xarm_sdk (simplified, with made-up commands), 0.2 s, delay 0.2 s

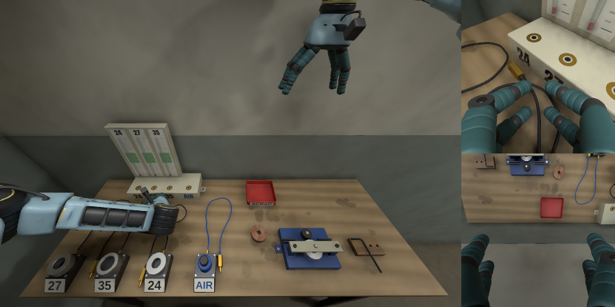R 532 -204 457, 0 0 -100, 0 100 0, 112, tips 19 -66 131, 19 66 131, -19 66 131, -19 -66 131. L 468 305 31, 57 57 -60, 71 -71 0, 15, tips 19 16 131, 19 -16 131, -19 -16 131, -19 15 131. Base. Camera 139 0 581, 75 -1 -66, -1 -100 0
right.set_servo_cartesian([532.3, -203.7, 457.0, -179.9, -0.1, -179.9])
right.set_gripper_position(850)
right.move_thumb(18.6, -65.8, 131.2)
right.move_index(18.6, 65.7, 131.2)
right.move_middle(-18.6, 65.7, 131.2)
right.move_ring(-18.6, -65.7, 131.2)
left.set_servo_cartesian([467.5, 305.2, 31.4, -179.7, -53.3, 44.6])
left.set_gripper_position(113)
left.move_thumb(18.6, 15.5, 131.3)
left.move_index(18.6, -15.5, 131.1)
left.move_middle(-18.6, -15.7, 130.9)
left.move_ring(-18.6, 15.3, 131.1)
base.move(0.0, 0.0, 0.0)

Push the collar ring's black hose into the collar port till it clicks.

right.set_servo_cartesian([532.0, -203.7, 457.1, -180.0, -0.1, -179.9])
left.set_servo_cartesian([468.9, 305.9, 27.0, -180.2, -53.9, 44.8])
left.set_gripper_position(93)
left.move_thumb(18.6, 12.5, 131.3)
left.move_index(18.6, -13.0, 131.1)
left.move_middle(-18.6, -13.2, 130.9)
left.move_ring(-18.6, 13.3, 131.0)
